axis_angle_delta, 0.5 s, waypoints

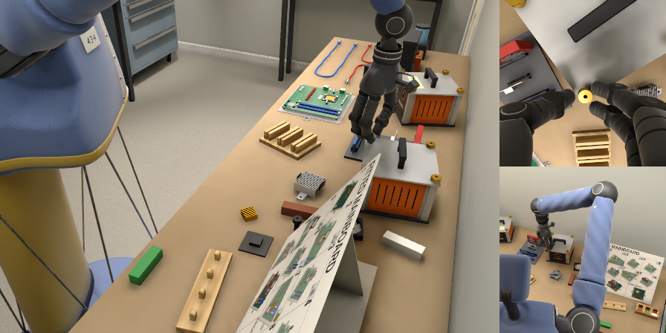R 800 -83 137, 0 0 -100, -81 -59 0, 19, tips 0 -22 176, 15 20 178, -15 20 178. Base. Camera 463 -979 662, 4 82 -57, 100 -4 1

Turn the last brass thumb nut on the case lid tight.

position: -0.3 0.1 0.0; rotation: 0.00 0.00 1.00 59.7; gripper: 1.9; thumb: 0.0 0.0 0.0; index: 0.0 0.0 0.0; middle: 0.0 0.0 0.0
base: 0.0 0.0 0.0
